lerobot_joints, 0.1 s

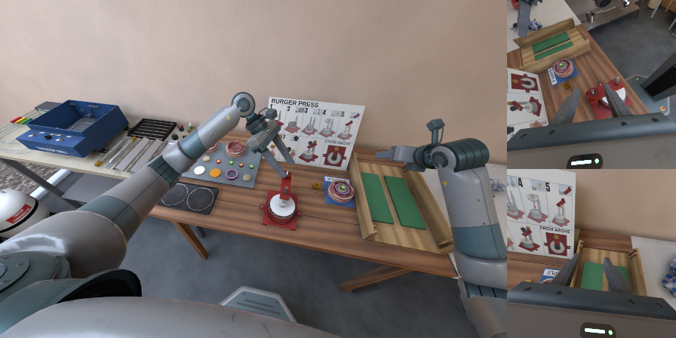R joints 28 39 -8 116 -147 89 22, 692 -395 192, 71 0 -71, -1 -100 0, 60. L joints 53 21 -44 98 -90 92 -46, 559 -19 194, -23 -64 -74, -94 33 0, 60. Torso joints 804. Base. Camera 132 15 666, 64 13 -76, 20 -98 0
{"right_j1.pos": 27.8, "right_j2.pos": 38.6, "right_j3.pos": -8.4, "right_j4.pos": 115.7, "right_j5.pos": -147.1, "right_j6.pos": 88.9, "right_j7.pos": 22.3, "right_grip.pos": 47, "left_j1.pos": 53.5, "left_j2.pos": 21.0, "left_j3.pos": -44.4, "left_j4.pos": 98.1, "left_j5.pos": -90.4, "left_j6.pos": 92.2, "left_j7.pos": -46.0, "left_grip.pos": 47, "t1.pos": 804.5, "forward.pos": 0.0, "left.pos": 0.0, "turn_left.pos": 0.0}

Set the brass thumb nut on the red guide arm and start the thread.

{"right_j1.pos": 27.8, "right_j2.pos": 38.7, "right_j3.pos": -8.4, "right_j4.pos": 115.7, "right_j5.pos": -147.1, "right_j6.pos": 88.9, "right_j7.pos": 22.3, "right_grip.pos": 47, "left_j1.pos": 58.3, "left_j2.pos": 17.0, "left_j3.pos": -48.8, "left_j4.pos": 99.8, "left_j5.pos": -97.2, "left_j6.pos": 93.1, "left_j7.pos": -33.7, "left_grip.pos": 47, "t1.pos": 804.4, "forward.pos": -0.2, "left.pos": -0.2, "turn_left.pos": 0.0}
